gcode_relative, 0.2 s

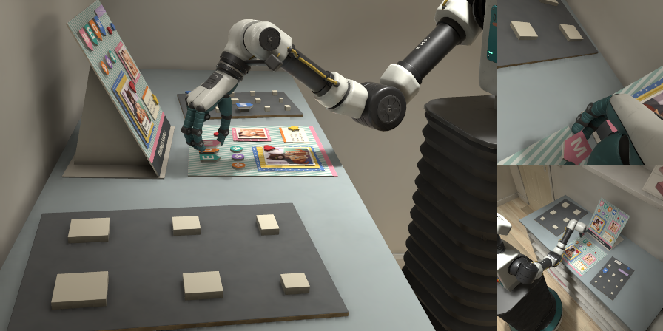R 643 -114 63, 0 0 -100, 92 40 0, 35, tips 15 22 124, 24 72 125, 6 73 125, -10 43 56, -22 42 51. Base. Camera 876 1026 506, -25 -89 -39, -97 25 4

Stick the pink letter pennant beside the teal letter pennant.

G91 G1 X1.0 Y-0.6 Z-0.7 A0.0 B0.0 C0.0 S20.3
